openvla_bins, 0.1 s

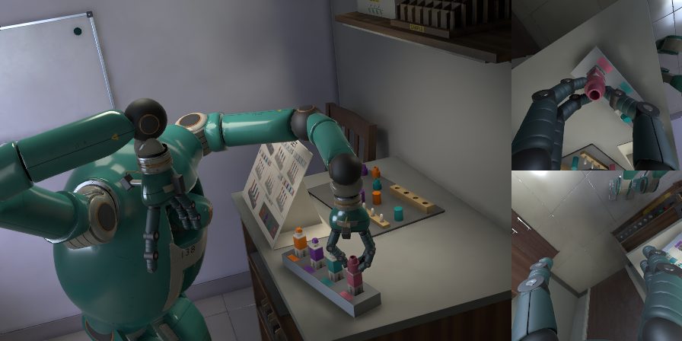R -151 130 1046, 15 92 37, 37 -40 84, 126, tips 0 -75 146, 12 74 147, -12 74 147. L 224 213 1324, 13 92 37, -95 1 31, 14, tips 0 15 143, 12 -20 146, -12 -11 144. Base. Camera 832, -14 -92 -37

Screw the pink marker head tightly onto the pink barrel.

128 128 128 128 128 128 255 128 128 128 128 128 128 128 128 128 128 128 128 130 141 134 0 128 128 128 128 128 127 128 128 128 128 128 128
